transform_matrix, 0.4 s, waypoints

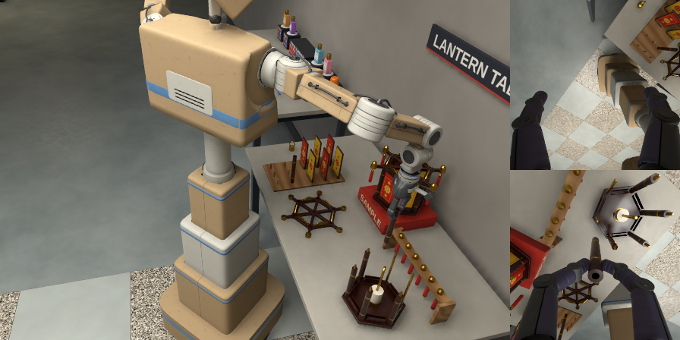R 96 -660 331, 0 1 -100, -98 18 0, 11, tips 0 -14 146, 0 14 146. L 352 280 572, 0 0 -100, 0 -100 0, 126, tips 0 75 146, 0 -74 147. Base. Camera -935 -845 1231, 64 46 -62, 60 -80 2
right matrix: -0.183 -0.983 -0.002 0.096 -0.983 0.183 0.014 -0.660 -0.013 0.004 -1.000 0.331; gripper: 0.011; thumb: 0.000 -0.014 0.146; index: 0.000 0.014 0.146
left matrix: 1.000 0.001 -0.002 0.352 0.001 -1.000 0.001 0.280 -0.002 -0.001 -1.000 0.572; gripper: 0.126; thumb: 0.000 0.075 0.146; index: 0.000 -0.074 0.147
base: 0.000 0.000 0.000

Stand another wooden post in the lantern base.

right matrix: -0.183 -0.983 -0.004 0.081 -0.983 0.183 0.001 -0.703 -0.001 0.005 -1.000 0.331; gripper: 0.000; thumb: 0.000 -0.003 0.142; index: 0.000 -0.001 0.139
left matrix: 1.000 0.001 -0.001 0.352 0.001 -1.000 0.001 0.280 -0.001 -0.001 -1.000 0.572
base: 0.000 0.001 0.001
